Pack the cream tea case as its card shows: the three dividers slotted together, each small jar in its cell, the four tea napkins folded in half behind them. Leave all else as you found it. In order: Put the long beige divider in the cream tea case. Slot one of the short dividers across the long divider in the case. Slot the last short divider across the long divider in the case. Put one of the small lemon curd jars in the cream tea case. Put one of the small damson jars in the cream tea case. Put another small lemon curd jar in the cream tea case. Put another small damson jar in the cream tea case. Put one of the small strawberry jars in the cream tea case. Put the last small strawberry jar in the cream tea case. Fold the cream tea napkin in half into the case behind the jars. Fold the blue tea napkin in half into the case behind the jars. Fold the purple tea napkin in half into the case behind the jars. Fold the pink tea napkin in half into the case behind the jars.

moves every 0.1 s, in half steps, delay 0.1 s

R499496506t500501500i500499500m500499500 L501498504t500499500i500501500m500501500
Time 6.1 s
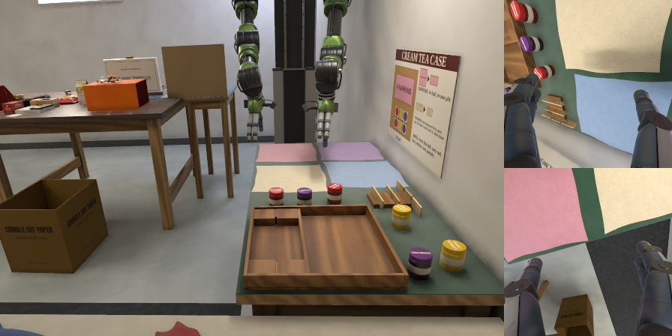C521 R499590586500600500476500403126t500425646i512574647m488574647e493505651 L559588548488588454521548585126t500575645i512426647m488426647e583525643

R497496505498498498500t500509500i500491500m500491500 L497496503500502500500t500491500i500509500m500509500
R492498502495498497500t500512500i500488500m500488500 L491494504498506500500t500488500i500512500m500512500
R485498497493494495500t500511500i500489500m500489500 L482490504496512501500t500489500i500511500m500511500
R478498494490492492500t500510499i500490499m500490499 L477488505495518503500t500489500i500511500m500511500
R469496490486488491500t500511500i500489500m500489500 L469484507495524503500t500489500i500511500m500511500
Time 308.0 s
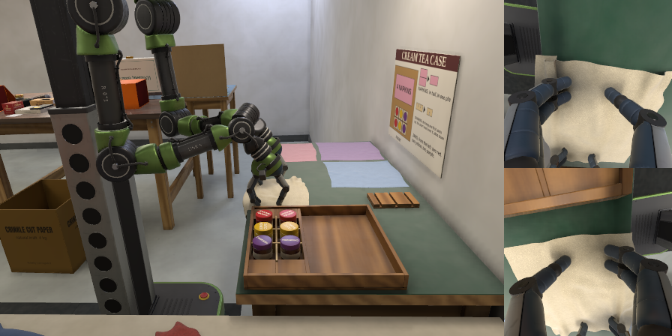C521 R506617487500600499400500510046t500467646i512530646m488530646e405574471 L509617529500600500600500499045t500532645i512470646m488469646e421574579

hold
Ri500501501m500501501
Rt500501500 Lt500501500i500499501m500500501
Rt500513501
hold
R498512500t500512501 Lm500500501
Rt500515498
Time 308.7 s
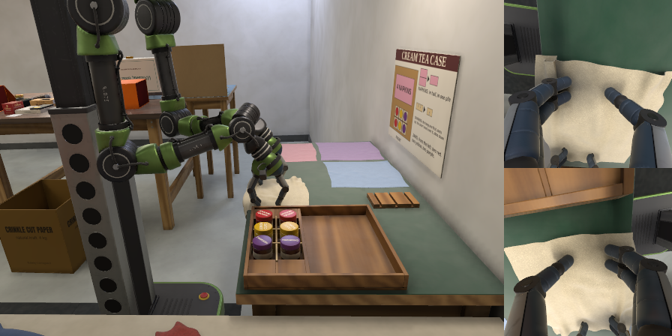C521 R507616487500600499400500510042t500472647i512531647m488531647e406574471 L509617529500600500600500499046t500532645i512469647m488469647e422574578

Rt500515498
hold
Lt500501501
L498512500500500498500
hold
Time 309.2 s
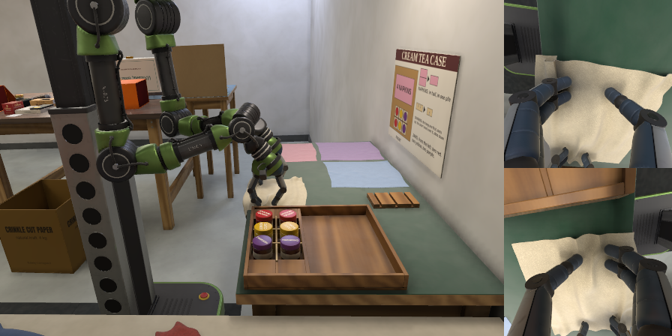C521 R507616487501600499400501510028t500485646i512530647m488530647e406574471 L509617529499600500600501499046t500532645i512469647m488469647e422574578

Li500499500
hold
hold
Lt500501500
Lt500489500
Lt500487500
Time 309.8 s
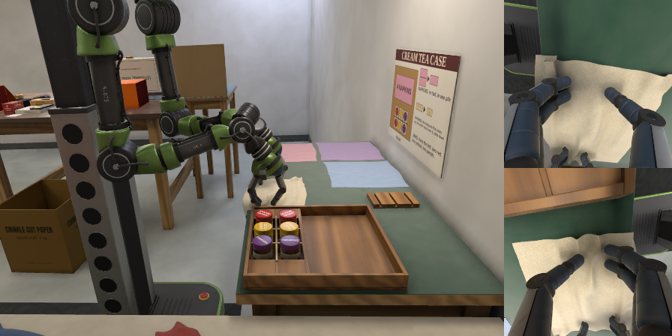C521 R507616487500600499400500510027t500486646i512530647m488530647e406574471 L509616529500600500600500499046t500532646i512469647m488469647e421574579

Lt500486500
Lt500488499m500501500
hold
hold
hold
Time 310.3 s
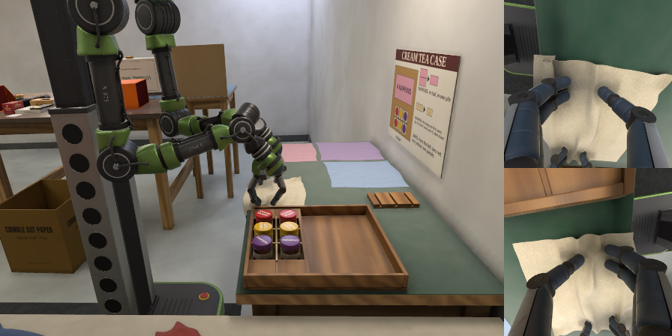C521 R507616487500600499400500510027t500487646i512530647m488530647e406574471 L509616529501600500600499499036t500521647i512469647m488467647e421574579

hold
hold
hold
Lt500490499
Lt500491499
hold
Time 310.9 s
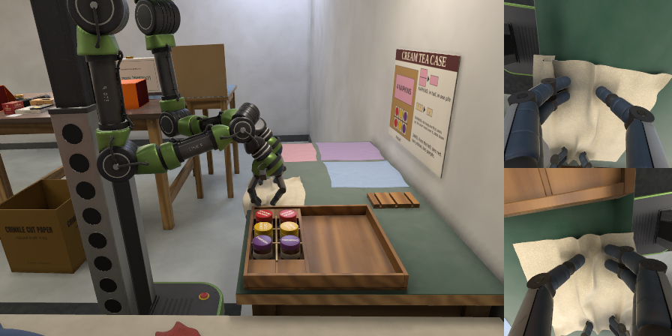C521 R507616487500600499400500510026t500487646i512530647m488530646e406574471 L509616529501600500600499498034t500519647i512468647m488467647e421574579

hold
hold
hold
hold
hold
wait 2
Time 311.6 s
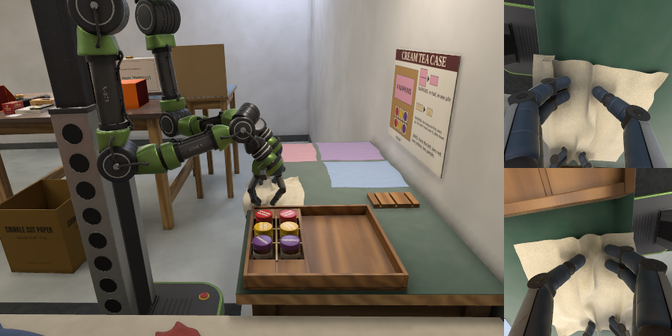C521 R507616487500600499400500510025t500488646i512530647m488530646e406574471 L509616529501600500600499498029t500515646i512468647m488468647e421574579

Ri500491500m500491500
Rm500491501
Ri500490500
Ri500490500m500490500
Ri500492499m500490499
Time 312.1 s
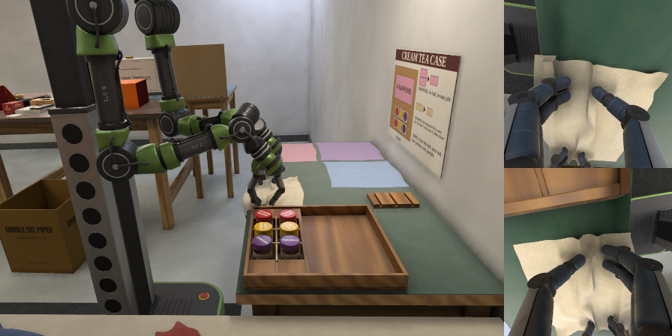C521 R506616487499600500400499510019t500488646i512523647m488527647e406574471 L509616529501600500600499499027t500514646i512469647m488469647e421574579

Ri500495500
hold
hold
Rm500490499
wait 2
Lt500481492i500508501m500508501
Lt500479489i500515496m500515496
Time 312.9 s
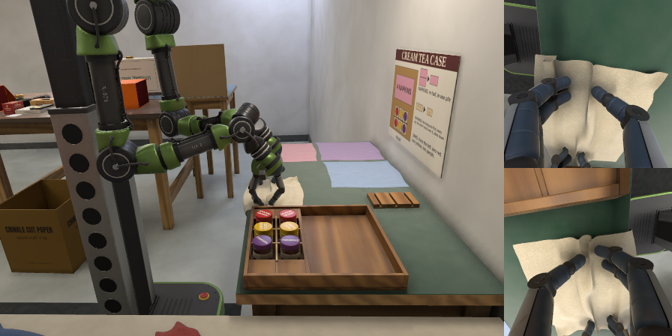C521 R506616487499600500400499510016t500488646i512517647m488526648e406574471 L509616529501600500600499499026t500513646i512469647m488469647e421574579

Lt500480489i500515496m500515496
Lt500489493i500515496m500515496
Li500514494m500514494
Li500514494m500514494
Li500514494m500514494
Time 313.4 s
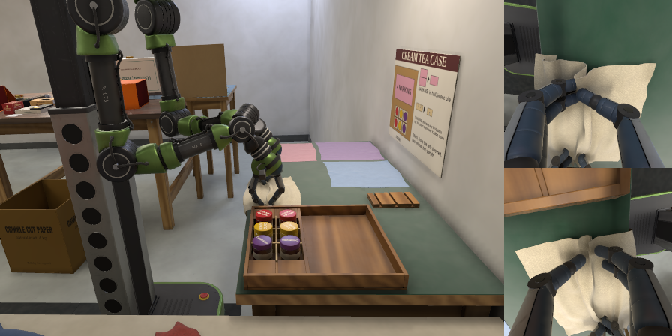C521 R506616487499600500400499510016t500488646i512517647m488526648e406574471 L509617529500600500600500499000t500494636i512483644m488483644e421574579

Li500514494m500514494
Lm500514493
Li500514494
Lm500513493
Lm500513493
hold
Li500514494m500513493
Rt500518492i500485494m500491500
Rt500520489m500485496
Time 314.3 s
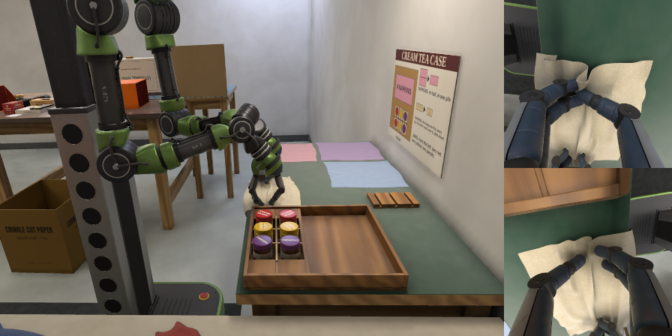C521 R506616487499600500400499510015t500489645i512517647m488526648e406574471 L509617529500600500600500499000t500494636i512485643m488490641e421574579

Rt500520489i500485494 Lm500513493
Ri500486493m500485496
Rm500485494
Ri500486493m500486493
Rm500486493
